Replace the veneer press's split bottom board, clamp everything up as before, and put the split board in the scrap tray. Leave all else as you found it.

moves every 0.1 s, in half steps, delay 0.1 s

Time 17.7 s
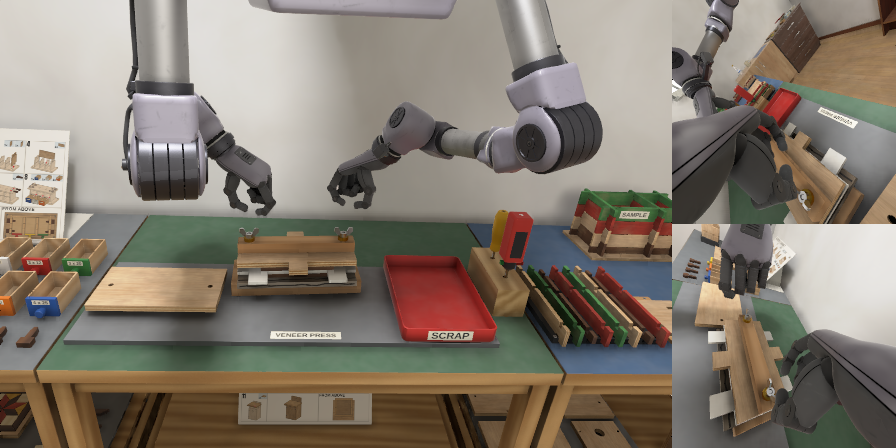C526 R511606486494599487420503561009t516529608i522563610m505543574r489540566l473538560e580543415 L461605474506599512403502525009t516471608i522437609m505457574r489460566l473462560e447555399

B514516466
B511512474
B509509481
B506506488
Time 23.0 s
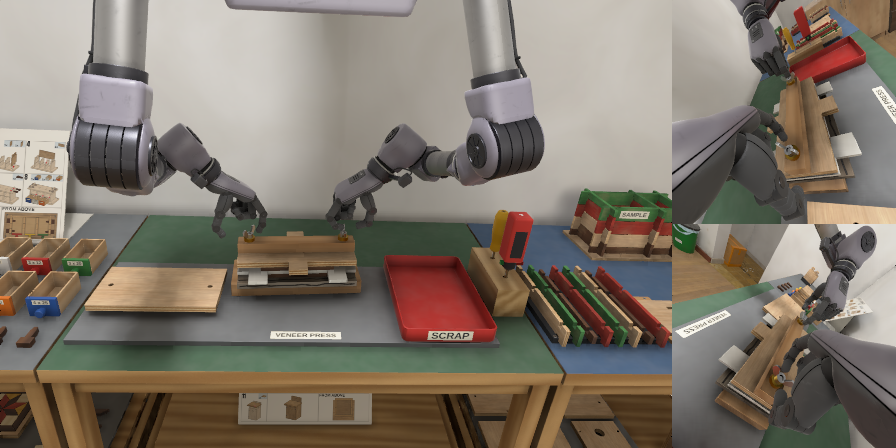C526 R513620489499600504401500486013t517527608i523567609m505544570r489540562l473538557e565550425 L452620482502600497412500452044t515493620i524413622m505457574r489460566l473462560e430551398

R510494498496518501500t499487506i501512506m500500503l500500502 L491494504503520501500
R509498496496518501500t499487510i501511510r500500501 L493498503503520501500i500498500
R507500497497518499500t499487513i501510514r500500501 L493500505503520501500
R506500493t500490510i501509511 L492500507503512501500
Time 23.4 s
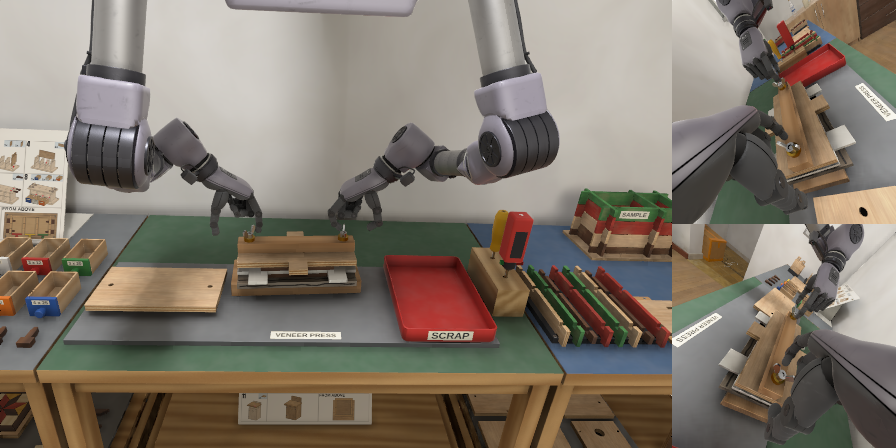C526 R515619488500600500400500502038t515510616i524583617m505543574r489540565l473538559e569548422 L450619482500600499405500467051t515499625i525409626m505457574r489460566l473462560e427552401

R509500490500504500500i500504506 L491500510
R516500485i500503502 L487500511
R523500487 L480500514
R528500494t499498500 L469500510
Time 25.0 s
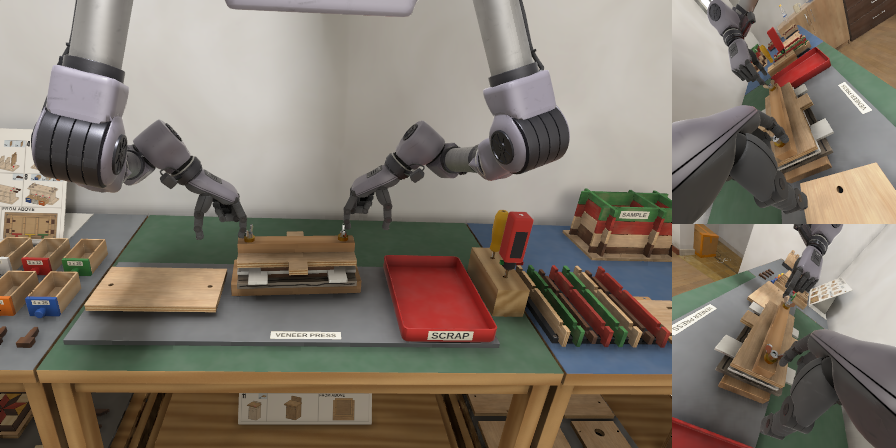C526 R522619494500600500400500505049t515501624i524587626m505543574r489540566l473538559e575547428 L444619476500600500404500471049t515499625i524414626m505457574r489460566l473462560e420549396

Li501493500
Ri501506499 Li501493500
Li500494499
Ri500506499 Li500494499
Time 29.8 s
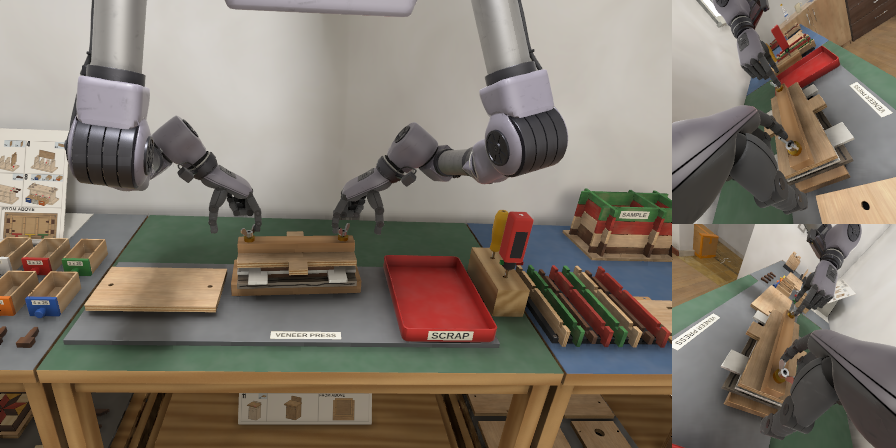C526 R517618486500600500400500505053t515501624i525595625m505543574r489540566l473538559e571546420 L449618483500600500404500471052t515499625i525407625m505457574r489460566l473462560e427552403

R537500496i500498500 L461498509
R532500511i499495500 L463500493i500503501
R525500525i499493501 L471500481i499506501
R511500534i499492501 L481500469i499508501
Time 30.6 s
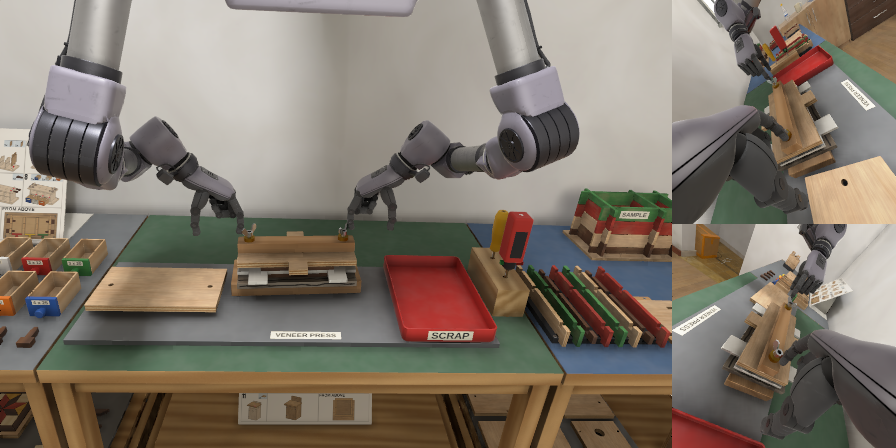C526 R523618493500600500400500505049t515501624i524587626m505543574r489540566l473538559e578546426 L442618477500600500405500470050t515499625i524412626m505457574r489460566l473462560e418549399

R463500504i500503500 L538500492i500499500
R468500489i500505500 L535500508i500496500
R473498476i501506499 L531500518i500495500
R487500466i501507499 L518500530i500494500
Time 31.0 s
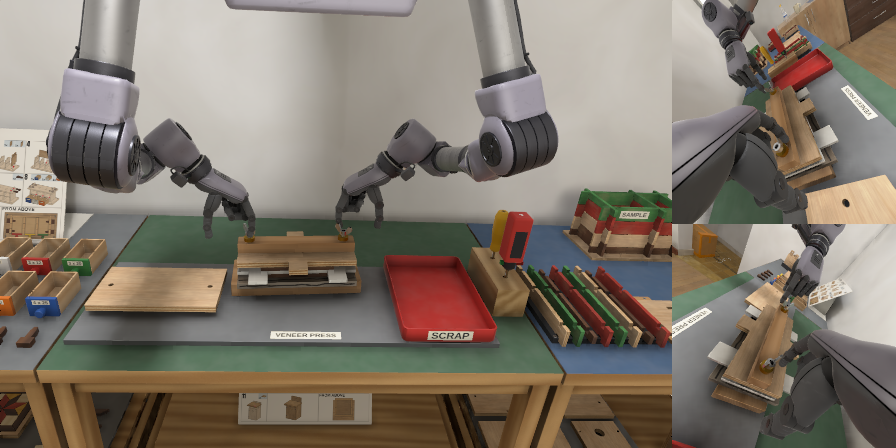C526 R517618494500600500400500505049t515501624i524586626m505543574r489540566l473538559e571548427 L449618476500600500404500471049t515499625i524414626m505457574r489460566l473462560e425550396

R501500463i501506499 L505500535i500494499
R517500466 L490498534
R528500474i500500501 L477498528
R533500485i500499500 L466500517i500501500
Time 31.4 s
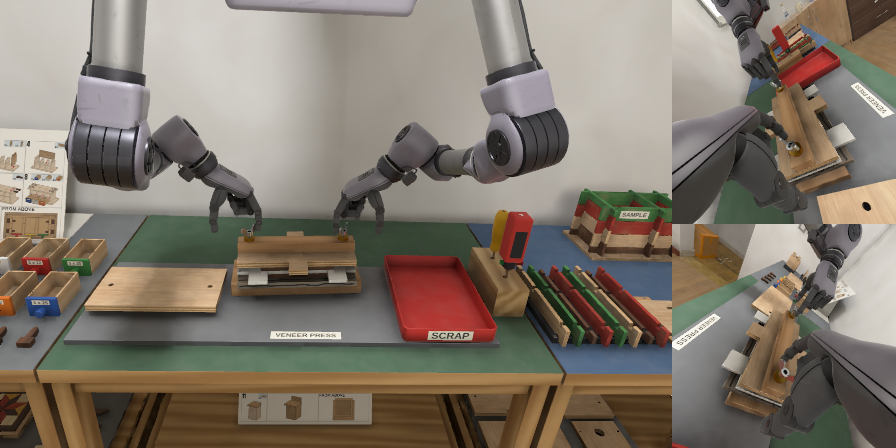C526 R517618487500600500400500505053t515501624i525593625m505543574r489540566l473538559e571546420 L450618483500600500404500471052t515499625i525408626m505457574r489460566l473462560e427552403

R534500500i500498500 L462500508i500501500
R531500514 L466500494
R525500525 L471500481
R510500532 L485500472
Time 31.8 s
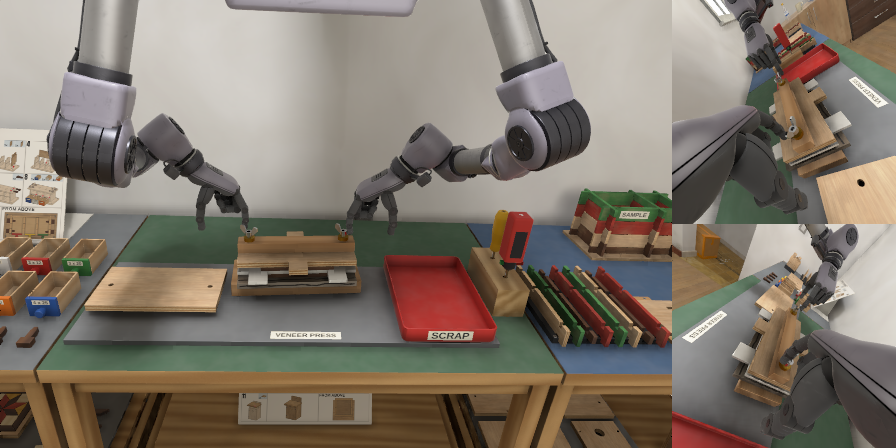C526 R524618487500600500400500505052t515501624i525591626m505543574r489540566l473538559e578543421 L442618484500600500404500471051t515499625i525408625m505457574r489460566l473462560e420552405

R497500536 L495500465
R484500532 L509500467
R473500525 L521500472
R467498515 L532500483
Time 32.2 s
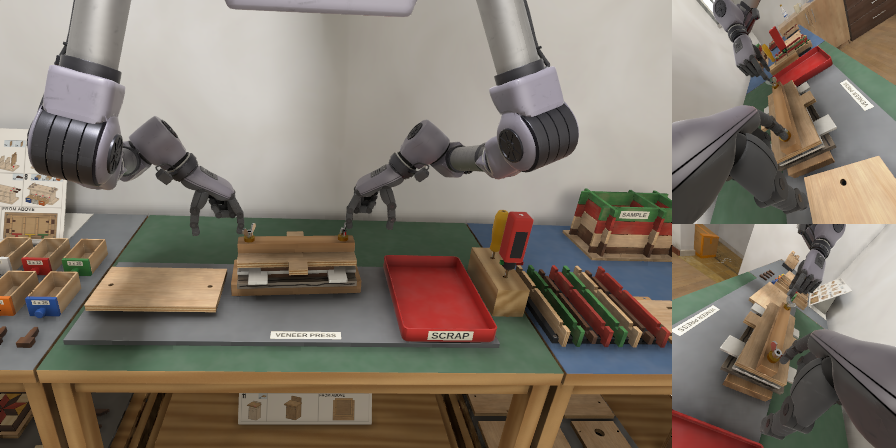C526 R524618493500600500400500505052t515501624i525591626m505543574r489540566l473538559e578546426 L441618478500600500404500471051t515499625i525408625m505457574r489460566l473462560e418549398

R466498500 L536500493
R470500490 L533500502
R479500485 L525500510
R489500483 L514498514
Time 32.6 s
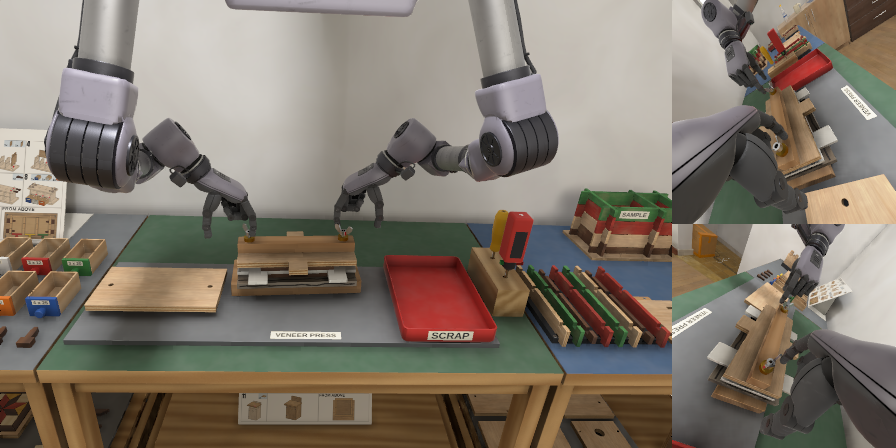C526 R516618494500600500400500505052t515501624i525591626m505543574r489540566l473538559e571548427 L449618476500600500404500471051t515499625i525408625m505457574r489460566l473462560e424550396

R496500484 L507500512
R499500492
hold
hold
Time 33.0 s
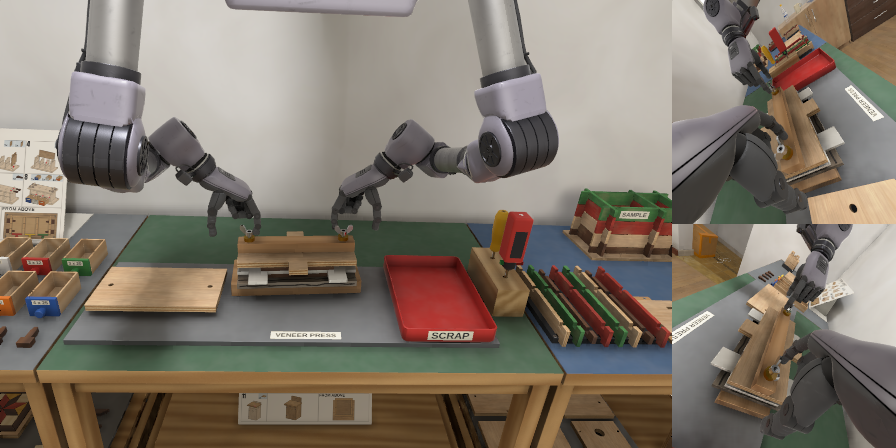C526 R515618491500600500400500505052t515501624i525591626m505543574r489540566l473538559e570548424 L450618478500600500404500471051t515499625i525408625m505457574r489460566l473462560e426551398

R501490504t501504499i500497499 L497488497t501498500i500504498
R502480506t501507494i500494494 L498480494500498500500t500495496i499507493
R500480504498508501500t501510489i500491489 L501482497497492499500t500492491i499510489
R496486500494516502500t500510486i499490486 L505488502497484497500t500490487i499509487
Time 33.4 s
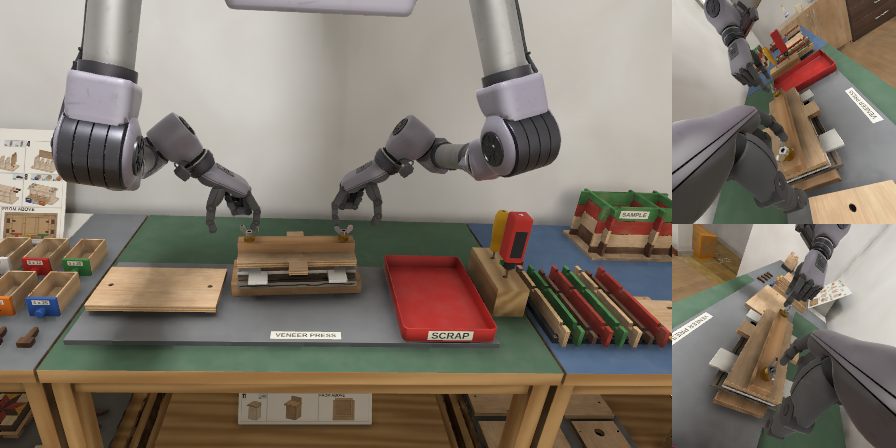C526 R516616492500600500400500505046t515505623i524587624m505543574r489540566l473538559e571548424 L450616478500600500405500470047t515496624i524413623m505457574r489460566l473462560e426550397

R494494496493526503500t500510490i500491490 L504494505494474496500t500490487i499509491
R495500498491534504500t499510495i499491495 L504498505492466495500t500490492i499509495
R495504498491536504500t500511498i499490498 L506502504492464495500t500490496i499510498
R492504497491536504500t500504499i500496499 L508504505492464495500t500491499i499505500
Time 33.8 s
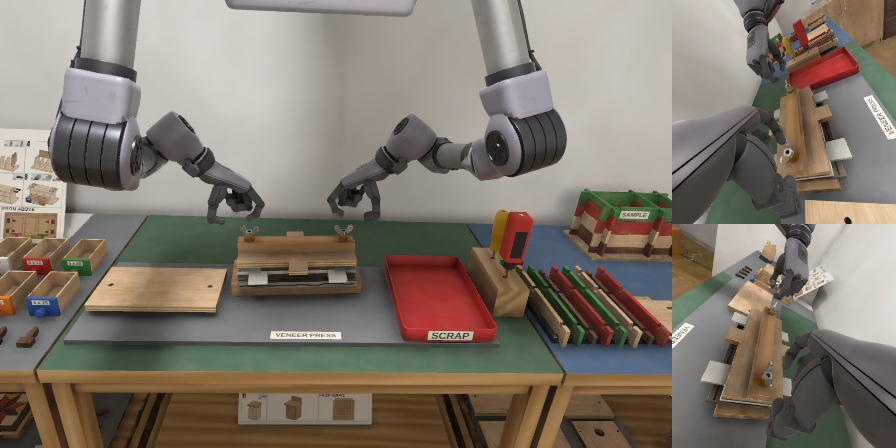C526 R514614491497600494404499527024t515519609i523574610m505543574r489540566l473538559e571547422 L451614478504600495413501450026t515482609i523427610m505457574r489460566l473462560e426549395

R492504497491538504500t501508497i499492497m500500498r500500498l500500498 L508506503492464495500t500495500i499504500
R494504496490536502500t500499500i500498500m500500501r500500501l500500501 L507506506493464494500
R494506496490536502500t500501500i500498501m500500501r500500501l500500501 L507504506493462494500
R492506497493536503500t500500501r500500501l500500501 L508504505492462495500t500499500i500501500
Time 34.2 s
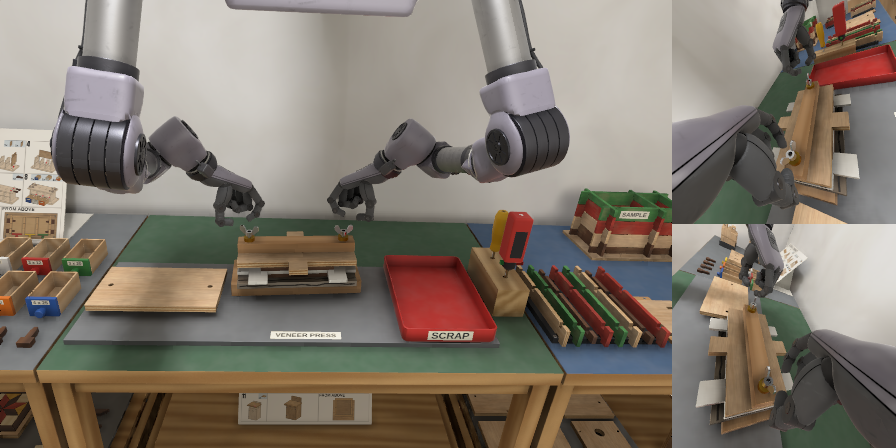C526 R513615490493599488415500552015t516525608i523567609m505543574r489540566l473538559e570545417 L453615479510599491430501428016t515475609i523432610m505457574r489460566l473462560e428548392

R493504494493536503500t500504499i499494498m500500499r500500499l500500499 L508504505492464497500
R494504496491538504500t500499500i500500499m500500499r500500499l500500499 L507506506492464497500t500502499i500502499
R495504498491536504500t500499500i500501500m500500499r500500501l500500501 L507504506492464495500t501498498i500505498m500500498r500500498l500500498
R492506497491536504500t500499501m500500501r500500501l500500501 L508504503492464495500t500501500i500501500m500500501r500499500l500501500
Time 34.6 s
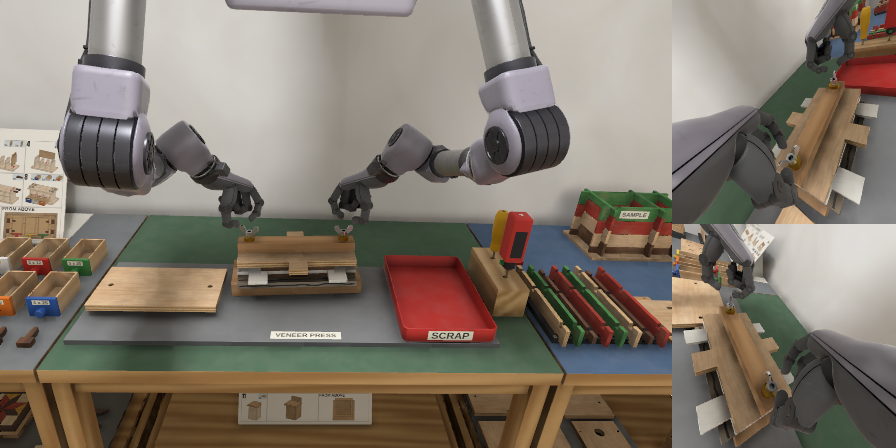C526 R511616489486598484433502574013t516526608i523565608m505543574r489540565l473538559e568544413 L455616480517598488453497412015t515475608i523434609m505457574r489460566l473462560e432547390

R494506496493534503500 L508504503492466497500t501496499i500502499m500500499r500500499l500500499
R494504496492530501500 L506504504494470496500t500500501i500497501m500500501r500500501l500500501
R497502497494522500500 L504504505496478495500
R497500499496514501500 L501502502497486499500
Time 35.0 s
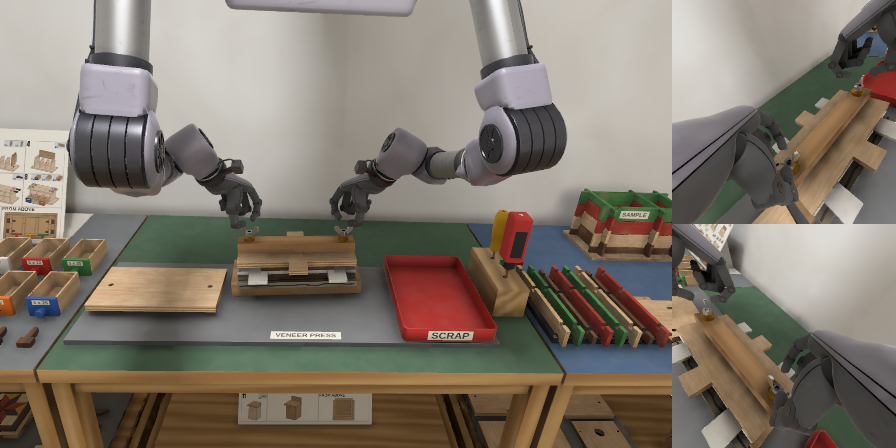C526 R509617489481596482452507588014t516526609i523567609m505543575r489540566l473538560e565543409 L457617481524596488475494403013t516473608i523435609m505457574r489460566l473462559e436547388

L502502499498494501500
R500500500500502500500 L502500499
hold
hold
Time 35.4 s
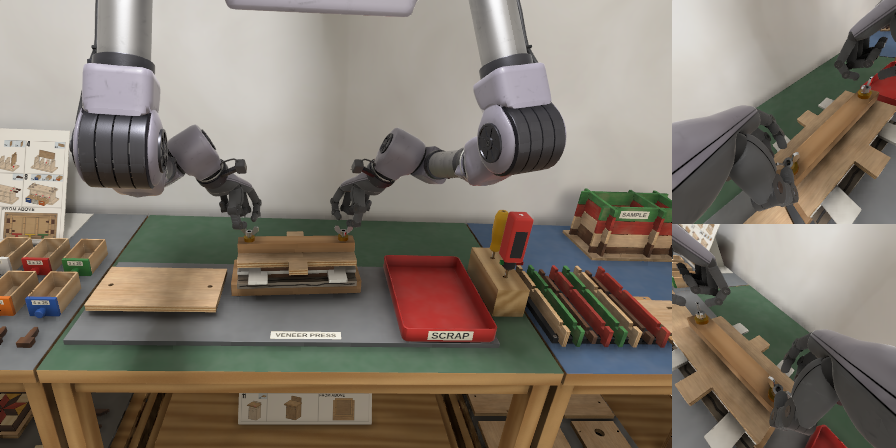C526 R509617488479596482456507590014t516526609i523567609m505543575r489540566l473538560e564543408 L457617481524596488480493402014t516474609i523433609m505457574r489460566l473462559e437546388

R500508500 L500506500
R500514500 L500514500
R500520500 L500520500
R500522500 L500522500
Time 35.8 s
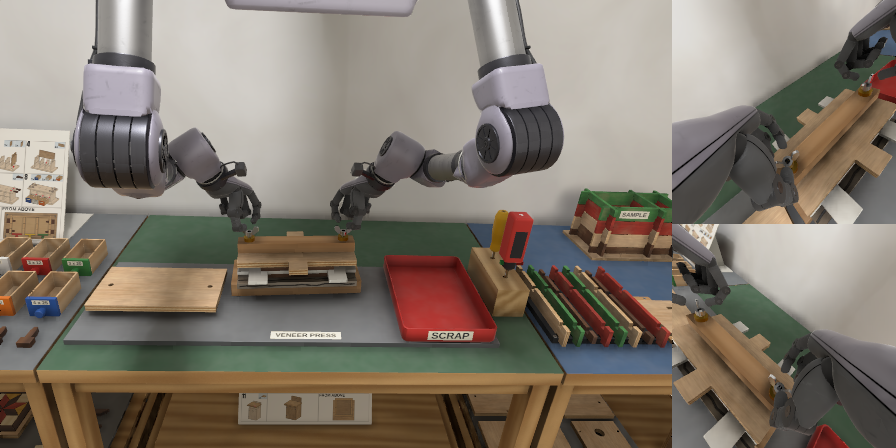C526 R509619488479596482456507590014t516526609i523567609m505543575r489540566l473538560e564543408 L457619481524596488479493402014t516474609i523433609m505457574r489460566l473462559e437547388

R500520500 L500522500
R500516500 L501516502
R500510500 L500510500
hold
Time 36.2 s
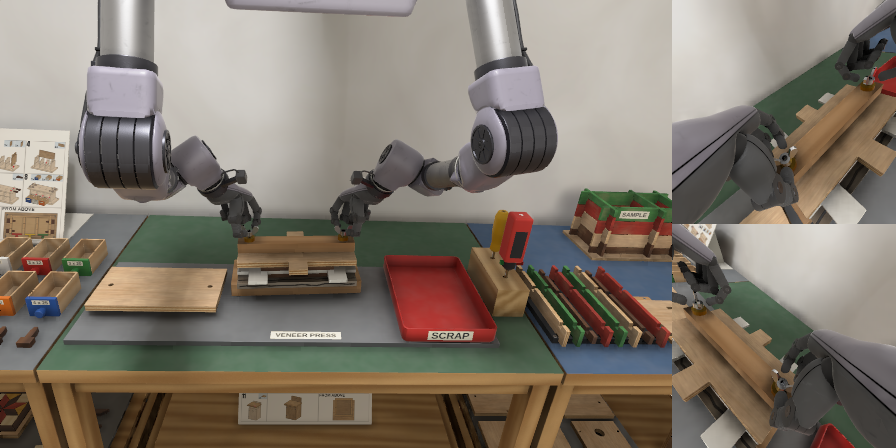C526 R509623488479596482456507590014t516526609i523567609m505543575r489540566l473538560e562544409 L457622482524596488479493402014t516474609i523433609m505457572r489460566l473462559e438547390

Lm500499503
Rt500503500i500499501 Lt500497500i500501500
Rt500506499i500496500 Lt500494500i500505500m500500503
Rt500506500i500495500 Lt500495500m500500503
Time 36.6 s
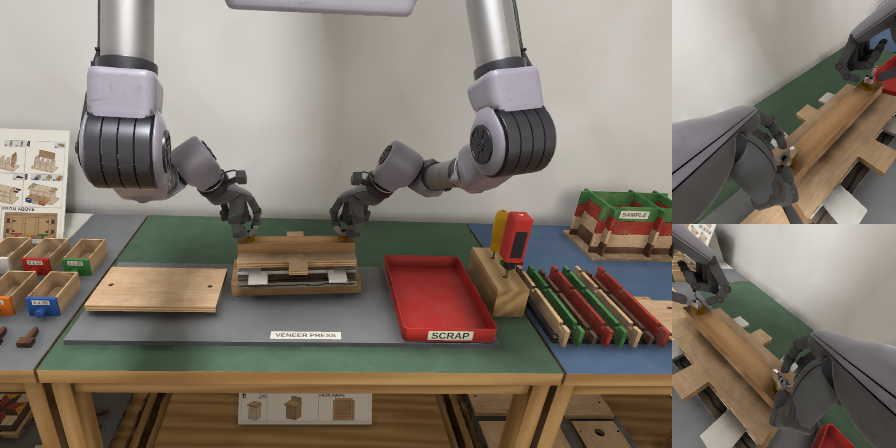C526 R509623488479596482456507590013t516527609i523566610m505543575r489540566l473538560e562544409 L457623482524596488479493402013t516473609i523434609m505457571r489460566l473462559e437547390

Rt500503500i500495500 Li500505500
Ri500495500 Li500505500
Rt500501500i500495500 Lt500499500i500505500
Rt500502500i500495500 Lt500498500i500505500
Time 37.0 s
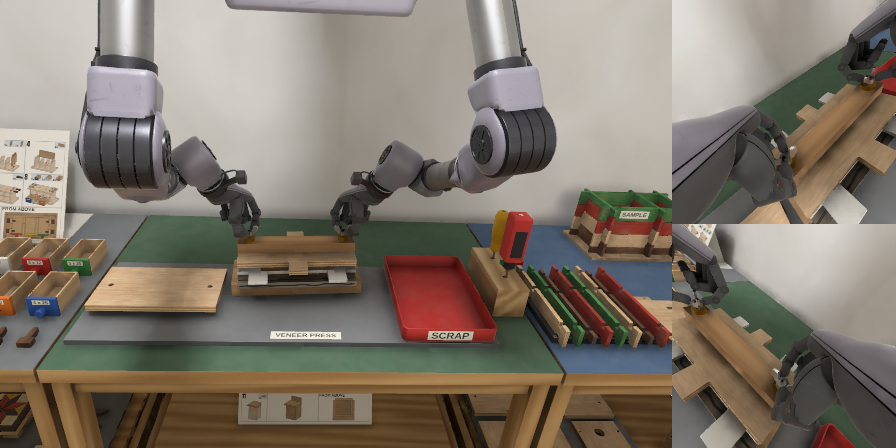C526 R509623488479596482456507590005t516531609i522560610m505543575r489540566l473538560e562544409 L457623482524596488479493402005t516469609i522440609m505457571r489460566l473462559e437547390

Rt500501500i500495500 Lt500497500i500499500
Rt500502498i500497498m500500499r500500499l500500499 Lt500496500
Rt501506497i500495496m500500497r500500497l500500497 Lt500499499i500503499
Rt501510495i499492494 Lt500498498i499507498m500500501r500500498l500500499
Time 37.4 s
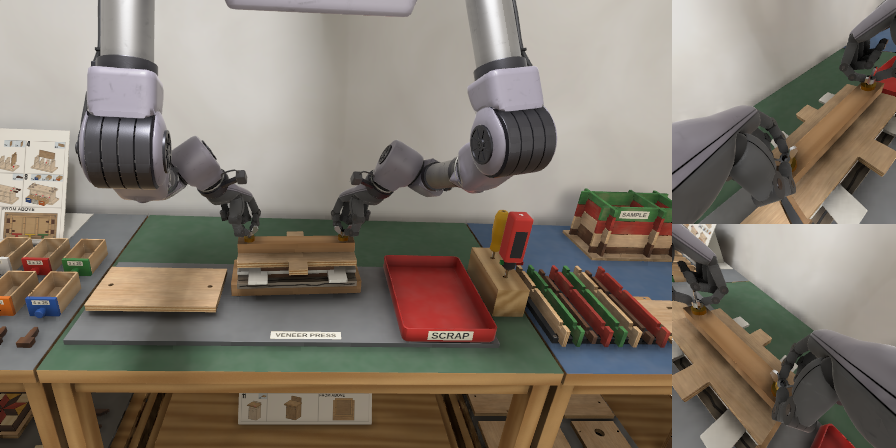C526 R509623489479596482456507590003t515532608i522557610m505544574r489540566l473538559e562544409 L457623482524596488480493402003t516466609i522440610m505457572r489460566l473462559e438547390

Rt501509496m500500497r500500497 Lm500500499r500500497l500500498
Rt501510496i499490495m500500497r500500497l500500498 L500506496t500496498i499506497m500500498l500500497
Rm500500497r500500497l500500498 Li500506497m500499498r500500497
Rm500500497r500500497l500500498 Lt501495498i500507496m500500498r500500497l500500498
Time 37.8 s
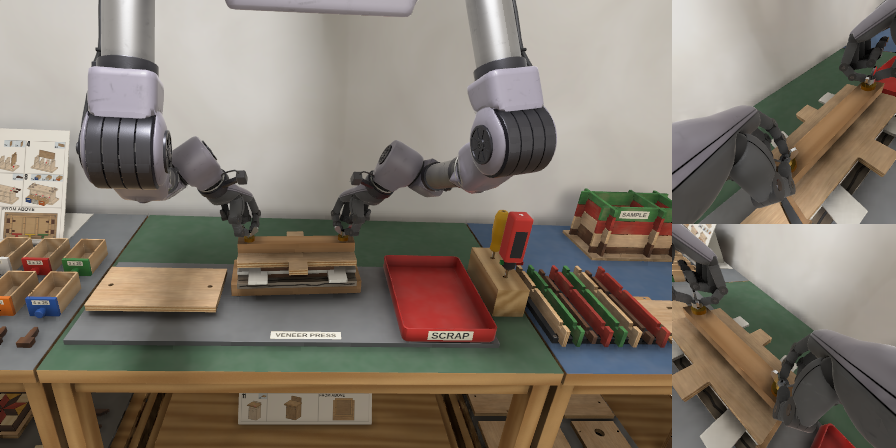C526 R509623489479596482456507590002t515533608i522557610m505544570r489540562l473538556e562544409 L457623482524596488480493402003t515467608i522442610m505457570r489460563l473462557e438547390

R501494497t502510496m500500497r500500497l500500498 L500498496t501494498m500500497l500500498
R499490498 L502492495i499508496m500500497r500499498
R490490497i499490494m500500497r500501497l500501498 L510490498t501493497i499509495r500499498l500499498
R477494496 L520494501i499510495m500499498r500499498l500499498
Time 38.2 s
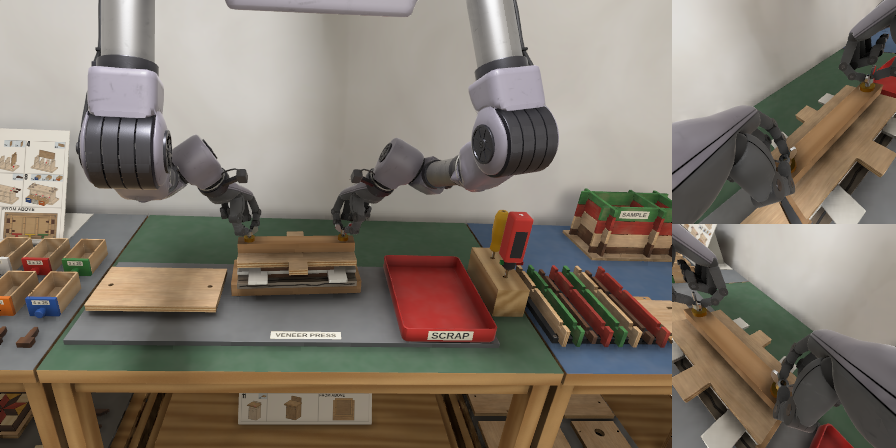C526 R509622488479596482456507590002t515533608i522557610m505544567r489540559l473538554e562544409 L457622482524596488479493402002t515466608i522442610m505456567r489459560l473462555e438547389

R466498496m500500497l500501498 L532498505t502491496i499510495m500499498r500499498
R462504496m500501498r500501499 L538504504t502490495i499510494m500499498r500499498l500499498
R471514496 L531514503m500500498r500499498
R482524498m500501499r500502499l500501499 L517524500
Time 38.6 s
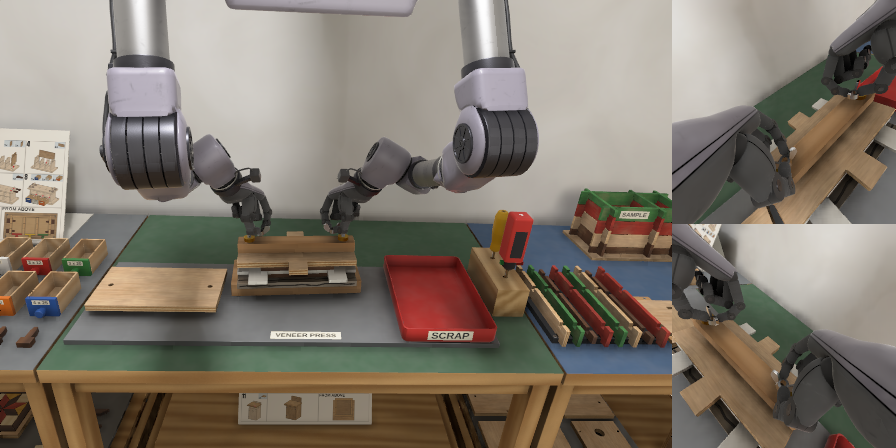C526 R502622487479596482456507590003t515533608i522557610m505544563r488542556l473539552e555544407 L464622483524596488479493402003t515467608i522443610m505455564r488458558l473461552e445547390

R494524500 L506524500i499510494m500500499r500499499l500499499
R498518501 L501518502
hold
hold
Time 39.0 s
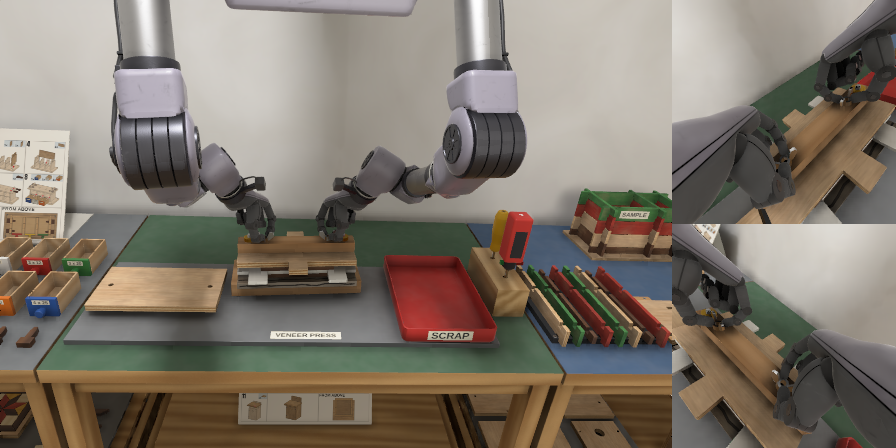C526 R500626487479596482456507590003t515533608i522557610m505545563r488543556l472540551e552545409 L466626483524596488479493402004t515468608i522444609m505455563r488457556l472460551e447547392

hold
Rt501505498i500495497 Lt501494498i500505498
Rt499500500i500499500 Lt499500500i500501500
Rt500499500i500501500 Lt500501500i500499500
Rt500499500 L499506498t500501500
Rt500499500i500502500 Lt500501500i500498500
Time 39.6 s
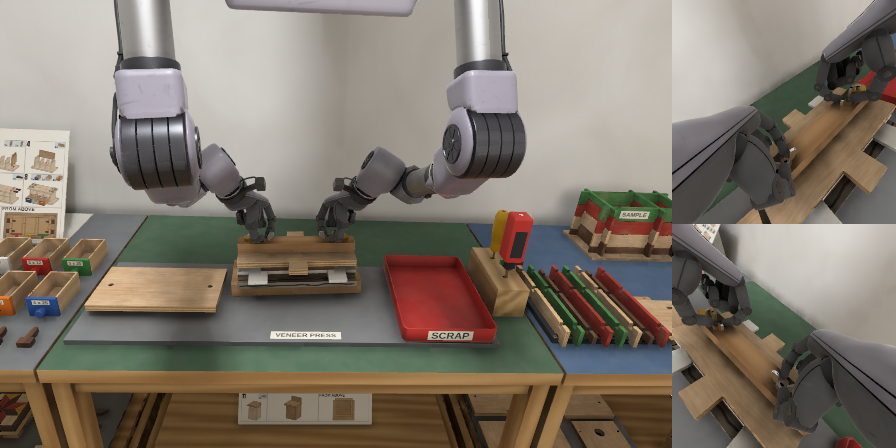C526 R501626487479596482456507590004t515532608i522557610m505545563r488543556l472540551e552545409 L466626483524596488479493402004t515469607i522444609m505455563r488457556l472460551e447548392

Rt500498500 Lt500502500i500498500
Rt500495500i500506500m500500501 Lt500506500i501494500m500500501
Rt501492501i501509500m500499505r500498505l500499504 Lt500509501i501490500m500501505r500502504l500501504
Rt501495500m500498507r500499505 Lt500505501i501492500m500500506r500503506
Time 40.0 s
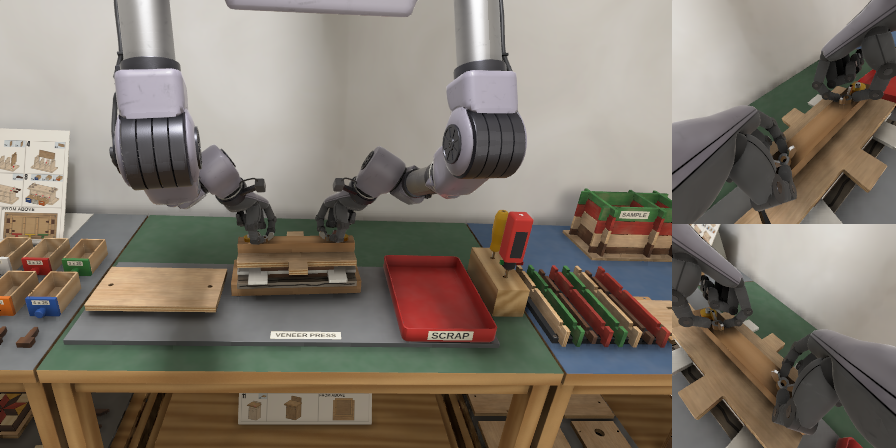C526 R501627487479596482456507590010t515528608i522562610m505545563r488543556l472540551e552545409 L466627482524596488479493402011t515473607i522439609m505455564r488457556l472460551e447548392

Rt500499500i500504500m500498508r500499505l500499505 Lt500501501m500500506r500503507l500501504
Rt500501500m500500506r500499505l500499505 Lt500498500m500500506r500501505l500501504
Rm500500502r500499505 Lm500501505r500500504l500501504
R500494500m500501503r500499504 L500494500t500499500l500501503
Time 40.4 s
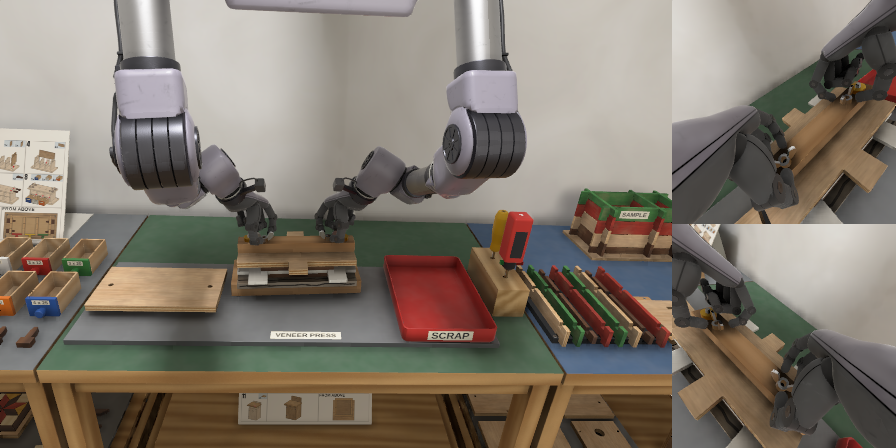C526 R501626487479596482456507590015t515526608i523568610m505543572r488541562l473538557e552545409 L466627483524596488479493402016t515475608i523433609m505456571r489460563l473461556e447548392

R500484500l500500501 L500482500
R501470497t500496500i500503500 L500468500t500504500i500496500
R501454497t500492501i501507499 L501456502t500508501i501492501
R500456496504494499500t500491500i501509500 L500458504502506499500t500509501i501491501
